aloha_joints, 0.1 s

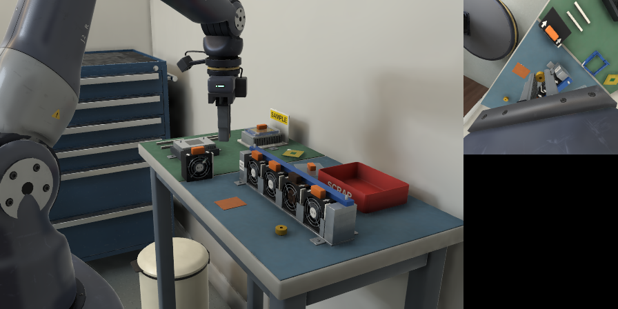R joints -15 37 76 0 67 -114, 537 123 119, 0 -1 -100, 78 63 0, 18. Torso joints 478. Base. Camera -90 -528 382, 67 67 -32, 71 -71 0
[-0.255, 0.642, 1.328, -0.008, 1.171, -1.993, 0.17, 0.478, 0.000, 0.000, 0.000]

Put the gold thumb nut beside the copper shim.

[-0.267, 0.651, 1.418, -0.008, 1.076, -1.526, 0.10, 0.478, 0.000, 0.000, 0.000]
